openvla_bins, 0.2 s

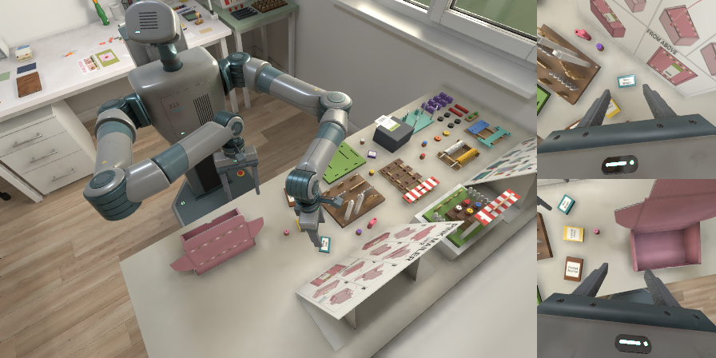R -84 49 956, 11 78 62, -97 22 -10, 85. L 166 171 918, 31 61 73, -21 80 -57, 75. Base. Camera 941, -6 -60 -80

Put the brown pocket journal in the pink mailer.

160 111 141 128 129 129 169 128 128 128 129 127 127 156 128 128 128
